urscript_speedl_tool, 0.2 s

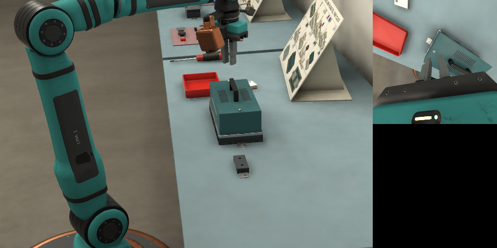R 96 615 1711, 1 100 0, 74 -1 -67, 17. Base. Camera 782, -2 43 90, 100 5 0

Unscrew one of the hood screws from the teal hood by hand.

speedl(in_tool([-0.001, -0.008, 0.021, 0.00, 0.00, 0.00]), a=5)
rq_move(215)
set_base([0.000, 0.000, 0.00])
